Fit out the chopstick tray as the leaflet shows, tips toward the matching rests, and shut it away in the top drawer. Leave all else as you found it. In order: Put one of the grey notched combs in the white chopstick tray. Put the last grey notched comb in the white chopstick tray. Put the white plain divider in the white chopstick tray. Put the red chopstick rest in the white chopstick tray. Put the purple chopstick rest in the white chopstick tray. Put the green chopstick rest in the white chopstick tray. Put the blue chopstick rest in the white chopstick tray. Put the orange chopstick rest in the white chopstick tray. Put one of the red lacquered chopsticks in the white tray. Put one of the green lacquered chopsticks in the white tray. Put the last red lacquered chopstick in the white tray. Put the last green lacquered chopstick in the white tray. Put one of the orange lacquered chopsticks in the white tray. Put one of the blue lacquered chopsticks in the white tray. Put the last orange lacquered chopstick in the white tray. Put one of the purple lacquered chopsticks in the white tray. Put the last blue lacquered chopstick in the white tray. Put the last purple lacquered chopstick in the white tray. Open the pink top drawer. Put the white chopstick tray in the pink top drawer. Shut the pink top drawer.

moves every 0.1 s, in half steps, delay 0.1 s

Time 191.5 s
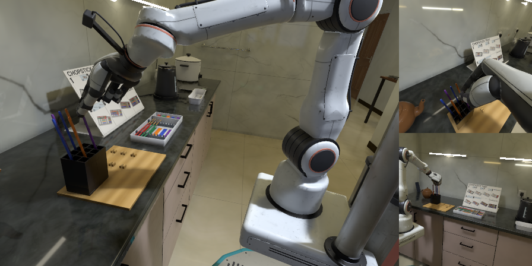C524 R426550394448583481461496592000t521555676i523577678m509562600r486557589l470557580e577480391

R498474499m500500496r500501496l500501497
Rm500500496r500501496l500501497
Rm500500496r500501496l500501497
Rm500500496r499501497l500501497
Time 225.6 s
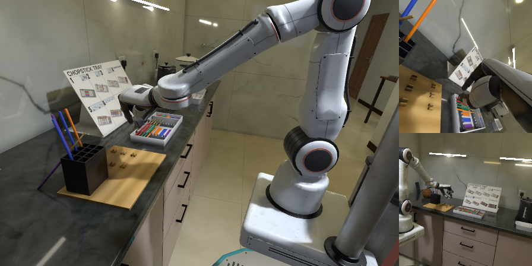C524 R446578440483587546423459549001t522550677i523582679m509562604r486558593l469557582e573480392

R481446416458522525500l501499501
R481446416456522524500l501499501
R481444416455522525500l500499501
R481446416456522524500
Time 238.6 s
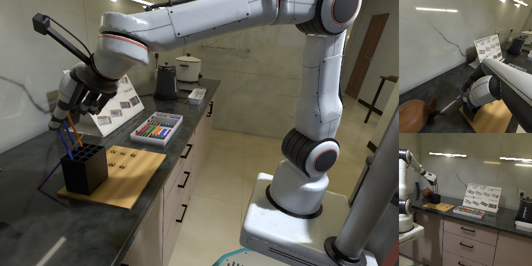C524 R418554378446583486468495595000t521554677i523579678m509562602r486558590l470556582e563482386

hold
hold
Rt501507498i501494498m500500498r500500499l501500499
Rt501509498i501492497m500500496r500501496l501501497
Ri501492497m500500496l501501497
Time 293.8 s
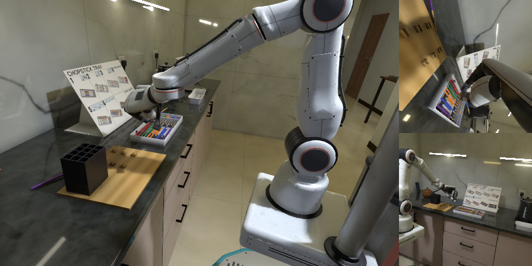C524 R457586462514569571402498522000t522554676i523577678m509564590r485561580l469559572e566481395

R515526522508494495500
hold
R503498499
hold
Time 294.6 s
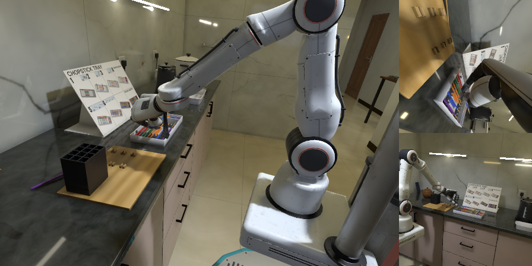C524 R459592467514568572402500519000t522554676i523577678m509564590r485561580l469559572e563482397

R502526501488502504500
R503520499
R503516499
R502508501
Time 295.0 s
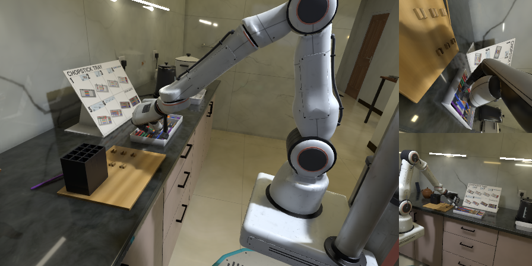C524 R459599467514575564402500521000t522554676i523577678m509564590r485561580l469559572e561483399

R502502501
hold
hold
R503484499
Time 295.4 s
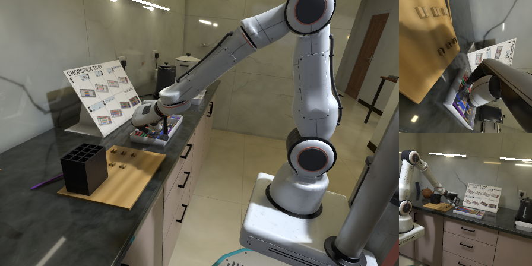C524 R459600467514575565402500521000t522554676i523577678m509564590r485561580l469559572e560483399

R503470499
R500464500
R500468500
R502480501
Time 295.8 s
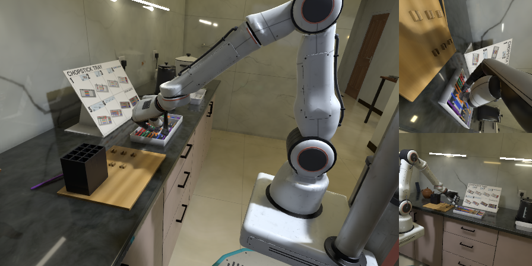C524 R459595467513575565402500520000t522554676i523577678m509564590r485561580l469559572e563482398

hold
hold
hold
hold
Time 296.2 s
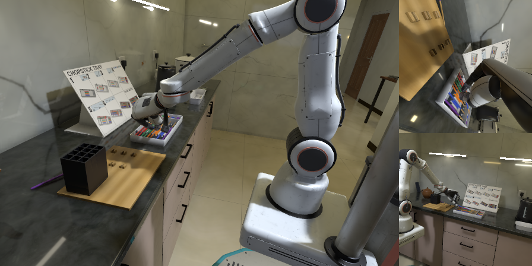C524 R459593467514575565402500521000t522554676i523577678m509564590r485561580l469559572e565482397

hold
R500514500500498500500
R500526500500496500500
R502526501
R502516501
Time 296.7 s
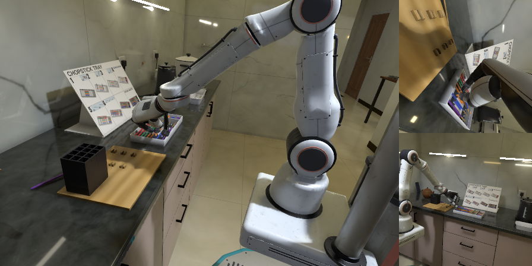C524 R459597467513575565402500519000t522554676i523577678m509564590r485561580l469559572e563482398

R502514501
R500512500
R500506500
hold
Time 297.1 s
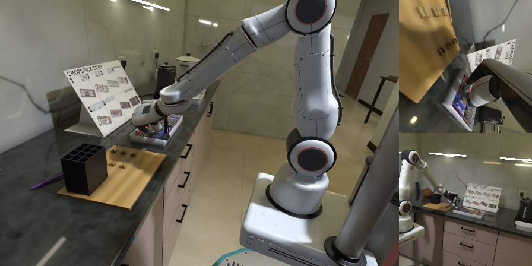C524 R459600467513575565402500519000t522554676i523577678m509564590r485561580l469559572e560483399

hold
Rt502507498i501495498
Rt500502499i500498499
Rt500499500i500501500
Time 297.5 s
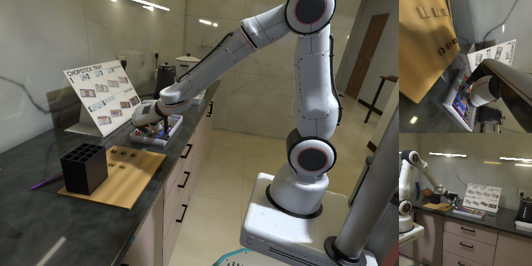C524 R459600467513575565402500519000t522554676i523577678m509564590r485561580l469559572e560483399

Rt500498500i500501500
Rt500498500i500502500
Rt500498500i500502500
Rt500496500i499504500
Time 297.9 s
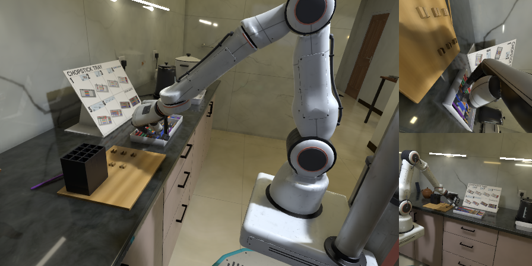C524 R459600467513575565402500519000t522552676i523579678m509564590r485561580l469559572e560483399

Rt500498500i499505500m500500503r500499502l500499502
Rm500501506r500500505l500500504
Rm500498509r500498505l500498506
R503496499m500499505r500498509l502496506
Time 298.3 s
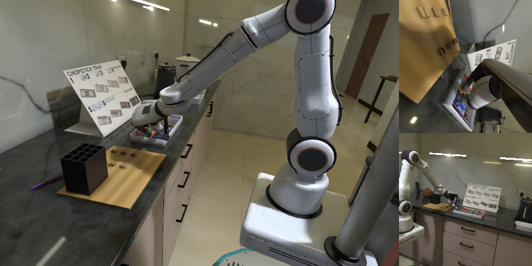C524 R459600467512575565402500519003t521549676i522583678m509564593r485560582l468559574e560483399

R503478499m500497507l501497507
R502458501m500498505r500499506l501499505
R502450501m500499505
R502456501m500501503r500499502l501500502
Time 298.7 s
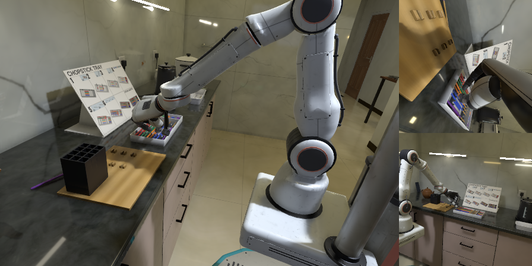C524 R459595467512575565402500519002t522549676i522584678m509560602r486558592l469556583e563482398

R502474501r500499502
Rm499501502
hold
Rm500500501
R501498498t500499500
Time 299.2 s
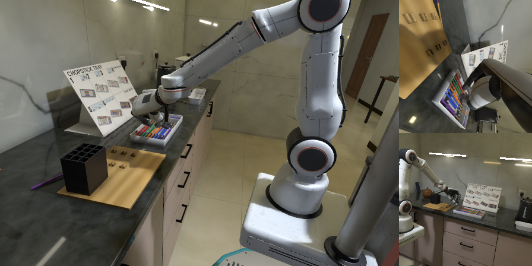C524 R459590467512575565402500519003t521549676i522584678m509562606r486557594l470555585e566481397

Rt500493502i499509502
Rt499474504i498529504
Rt500455502i498544502
Rt501450498i499545498
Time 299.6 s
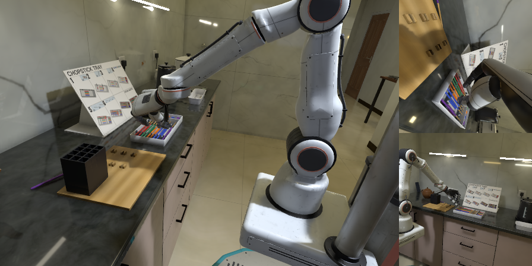C524 R459590467513575565402500519029t521533680i521604682m509562606r486557594l470555585e566481397

Rt501464496i501534495
Rt500478495i501520495
hold
Rt500495499
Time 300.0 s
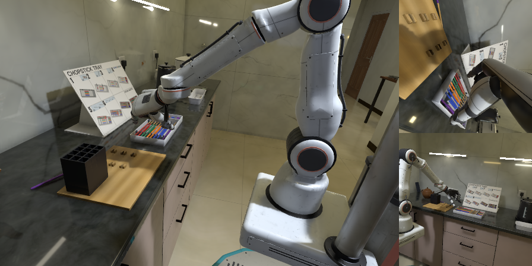C524 R459590467512575565402500519093t522489676i521645677m509562606r486557594l470555585e566481397

Rt500498500
hold
hold
hold
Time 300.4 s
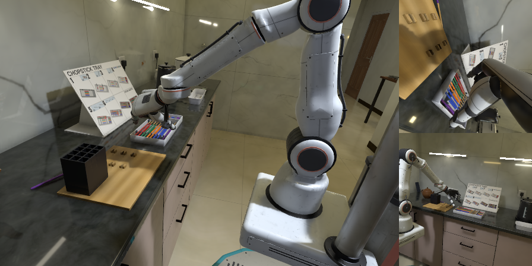C524 R459590467513575565402500519098t521484675i521644678m509562606r486557594l470555585e566481397

R485480483494502501500t500503501i500498501
R465460465490506501500t500508501i500493500
R447446449483508501500t500512501i500490500
R440448439478510500500t500511501i500489500
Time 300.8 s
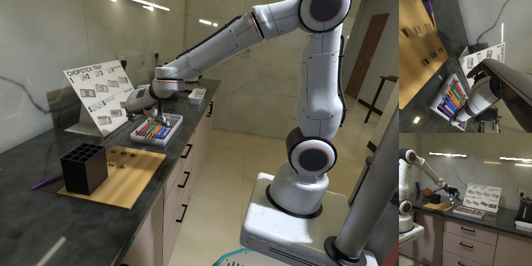C524 R454585462514578560402501522089t522490677i521638678m509562606r486557594l470555585e566481396

R432450432475512502500t500512500i500489500
R432458429473514501500t500512500i500488500
R430464428470514502500t500511500i500489500
R427474429468514501500t500511500i500489500
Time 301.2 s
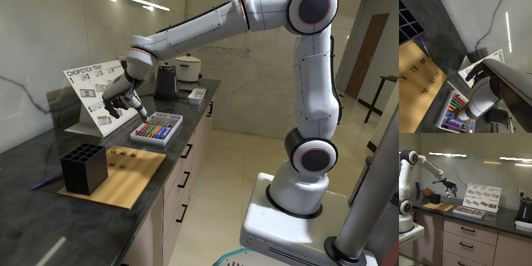C524 R441576448518587546404504529068t522504677i521625678m509562606r486557594l470555585e559483396

R429484430470514502500t500511500i500488494
R427490429469514504500t500510500i500488488
R427494429469514504500t500509496i502489480
R427498429472514503500t500509489i502490484
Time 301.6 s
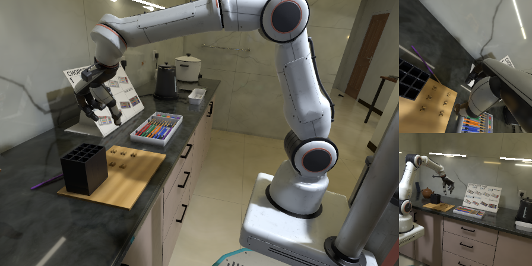C524 R423573428521596519408512538045t522518677i522606669m509562606r486557594l470555585e545488396

R428504427475514502500t501510482i502490491
R432508429476512504500i501490498
R441512440481508504500t500504489i501489500
R454512453486506503500t501508494i501495500
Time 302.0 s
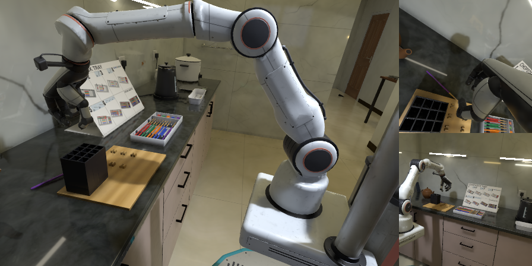C524 R407575411521598500412520544026t523530659i524593656m509562606r486557594l470555585e530497395

R476506475492504502500t502510497i501495500
R493500493t501510499
Rt501507500
Rt500498500
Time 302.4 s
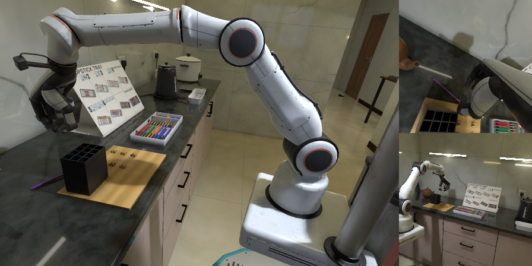C524 R402576405521598494413522545013t524541655i525587657m509562606r486557594l470555585e523503394

Rt500499499i500497499m500500498r500501498l500500498
Rt500501500i499500500m499500500r500501500l501500500
Rt500506500
Rt500504500i500499500m500501500r500500501
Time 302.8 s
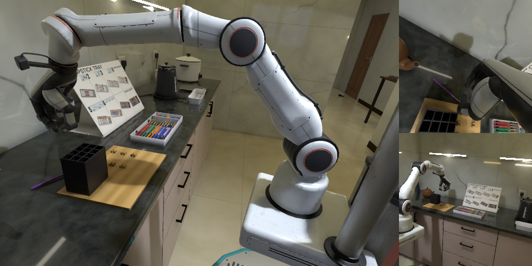C524 R402576406521598494413521545011t524542654i525586656m509561605r486557593l470555584e524502395

Rt500503500i500501500m500501500
Ri500499500
R503498502t500502500i500501500m500500501
Rt500501500
R502508501500502500500
R501530498500506500500
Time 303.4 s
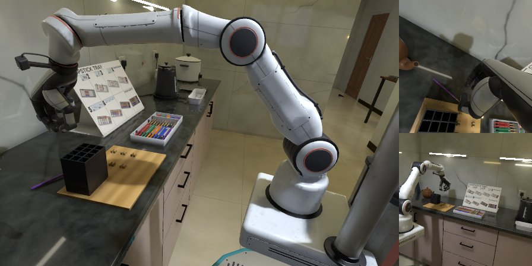C524 R402576406521598494413521545007t524546655i525587657m509562605r486557594l470555585e524502395

R501550496500510500500
R502556494502512501500
R502558494502512501500
R502560494499512502500
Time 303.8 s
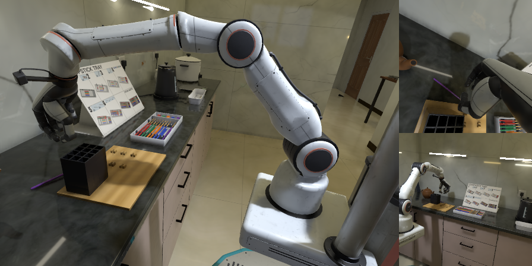C524 R402585405520598493416521550008t524546655i525587657m509562605r486557594l470555585e522504394

R501556496499512502500
R502546497502510501500
R502532497
R503514499
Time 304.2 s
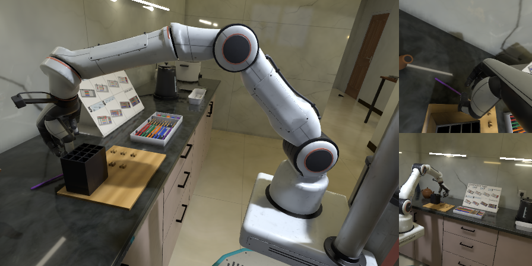C524 R402598403520598491421521558008t524546655i525587657m509562605r486557594l470555585e520506393

hold
hold
hold
hold
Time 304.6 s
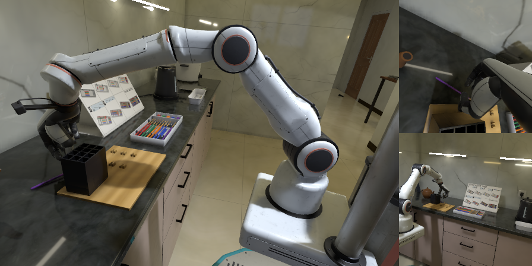C524 R402600403519598492421521558008t524546655i525587657m509562605r486557594l470555585e519506393

R499516497
R497534493
R497538493
R499528497
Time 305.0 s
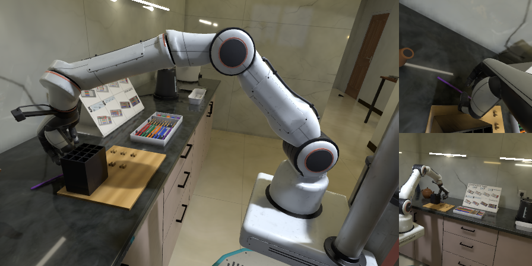C524 R401605402520598492421521558008t524546655i525587657m509562605r486557594l470555585e518508392

R502522501
R502516501
R502508501
hold
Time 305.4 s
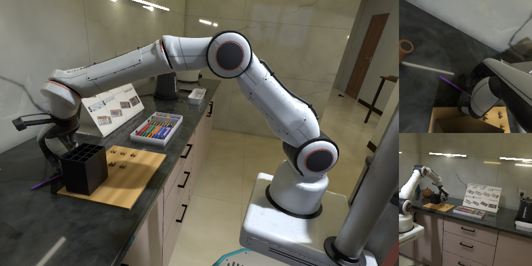C524 R401610402520598492421521558008t524546655i525587657m509562605r486557594l470555585e517509392

hold
R504498501
R504500501
R502502501
R502502501
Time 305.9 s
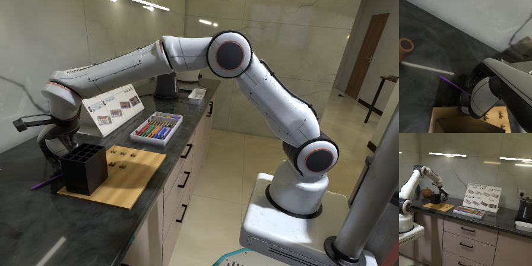C524 R401610402519598492421520558008t524546655i525587657m509562605r486557594l470555585e517509392

R502502501
hold
R502502501
R503502502
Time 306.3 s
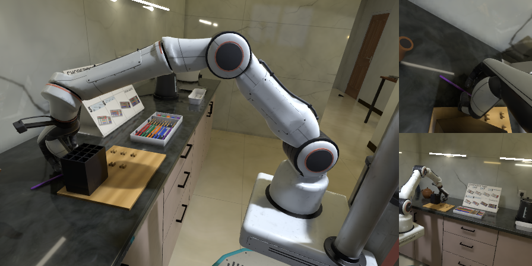C524 R401611402519598492421521558008t524546655i525587657m509562605r486557594l470555585e516510392

R504502501
R503500499
R503502499
R502498501
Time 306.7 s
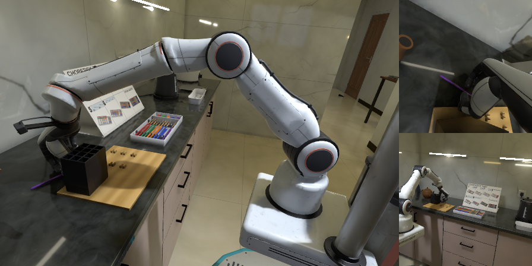C524 R401612402519598492421520558007t524546655i525587656m509562605r486557594l470555585e516510392

hold
Ri499500501
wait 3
Ri500499500
Rt500505500i501495500
hold
Ri501495500
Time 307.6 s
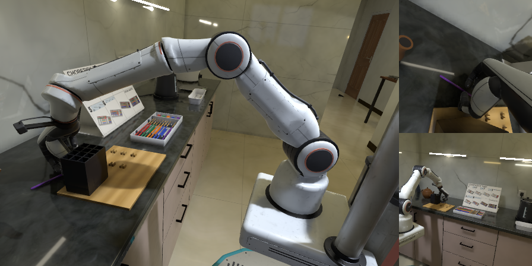C524 R401612402519598492421520558006t524547655i525586657m509562605r486557594l470555585e516510392

Rt500503500i500495500
Rt500503500i500495500
Rt500503500i500495500
Rt500504500i501494500
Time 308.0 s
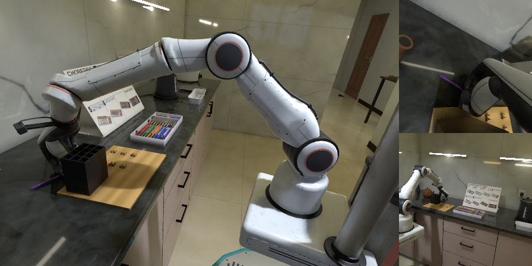C524 R401612402519598492421521558000t524553655i526579657m509562605r486557594l470555585e516510392

Rt500504500
Rt500504500
Rt500501499i500498498m500500499r500500499l500500499
Rt501503497i501496496m500500496r500500496l500500497
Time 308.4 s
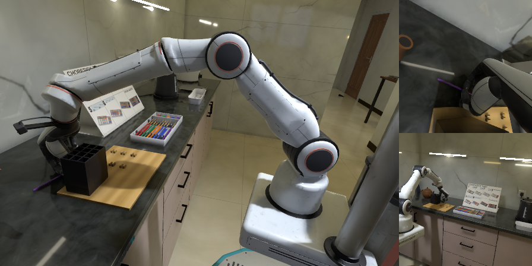C524 R401612402519598492421521558000t524555656i527576658m509562605r486557594l470555585e516510392

Rm500499495l501500496
Rt501504498i501495497m500500495r500500496l501501496
Ri500495498m500500495r500500496l501501496
hold
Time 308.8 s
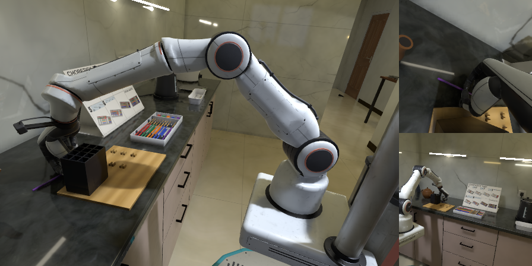C524 R401612402519598492421520558000t525555654i527576657m509562600r486557589l470556580e516510392

Rm500500496r500501496l500501497
Rm500500496r500501496l500501497
R503498499
Rm500501497r500501497l500501498
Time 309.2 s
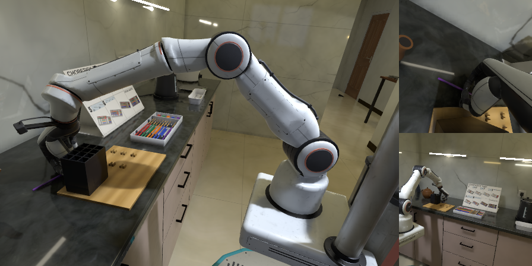C524 R401612402519598492421520558000t524555654i526575657m509562595r486558585l470557577e516510392

hold
hold
R502490501r499502499
R502482501
R503458502
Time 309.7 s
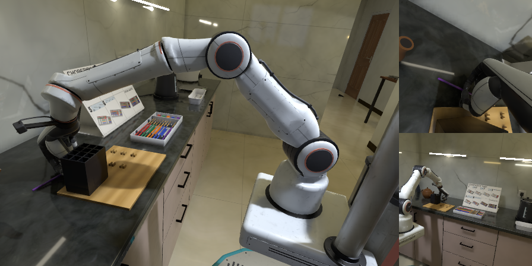C524 R401611402519598492421520558000t524555655i526575657m509563592r486560582l469558574e516510392

R503434502
R503410502499500502500
R503396502499498502500
R505388503500496500500
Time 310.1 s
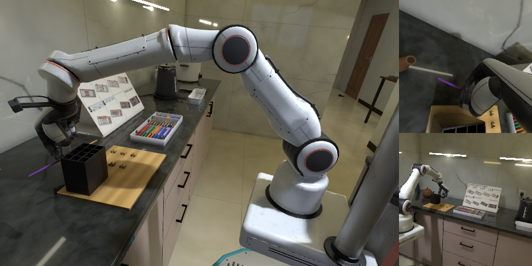C524 R401596402518598492421520558000t524555655i526575657m509563592r486560582l469558574e519506392

R506388506500494500500
R506386506500494500500
R507386507500494500500
R511388512500492500500
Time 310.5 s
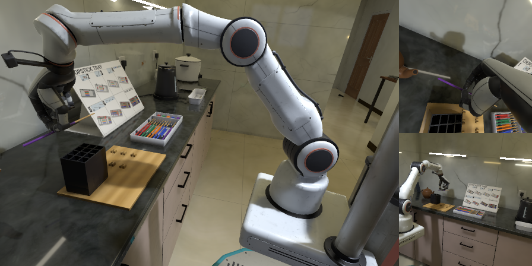C524 R401574403518598492419519555000t524555655i526575657m509563592r486560582l469558574e524502393

R521394523499492502500
R533400538499492502500
R544412553499492502500
R555432565500492500500
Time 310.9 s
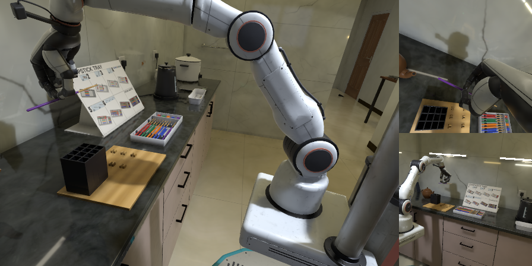C524 R405551408516598493415517550000t524555655i526575657m509563592r486560582l469558574e528499395

R565452576500494500500
R571470582499494502500
R573484586499492502500
R573494586500492500500
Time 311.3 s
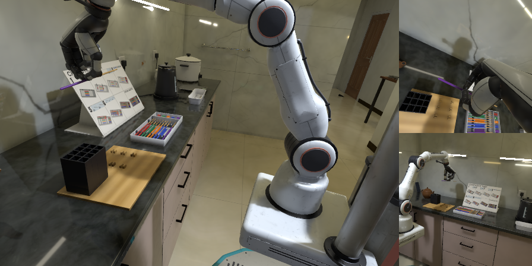C524 R420540426515599494412516545000t524555655i526575657m509563592r486560582l469558574e540491399

R573498586500492500500
R575498587501492503500
R575498587501492503500
R574498584502492501500
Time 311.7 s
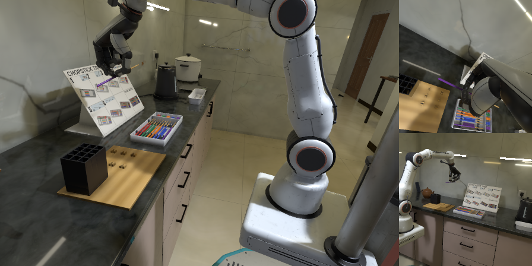C524 R435540445513599495409514539000t524555655i526575657m509563592r486560582l469558574e553485403

R572502583502492501500
R574508584502494501500
R574518584500494500500
R568534578500492500500
